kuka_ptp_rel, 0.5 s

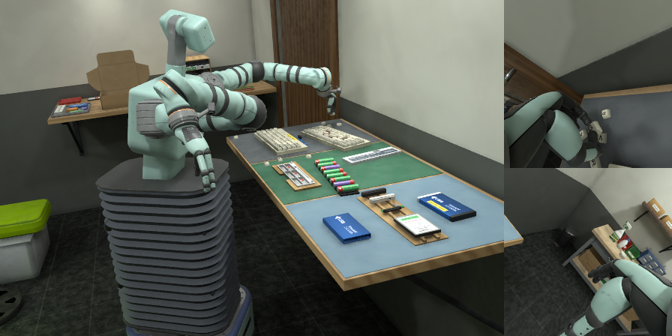R joints 102 24 82 111 -30 -114 -18, 379 -590 1052, 0 0 -100, 60 -80 0, 81, tips 13 -10 103, 18 89 104, 3 90 105. L joints 59 88 -51 88 89 -105 130, 529 567 887, 0 1 -100, -19 -98 -1, 5, tips 14 -25 91, 15 -49 92, 5 -38 55. Torso joints 171. Base. Camera 745 -1460 1413, -27 90 -35, 96 25 -9

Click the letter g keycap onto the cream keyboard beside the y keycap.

L: PTP_REL {A1 -0.10, A2 -0.76, A3 1.22, A4 18.94, A5 -3.24, A6 0.99, A7 -1.72}
L: GRIP(0.0)
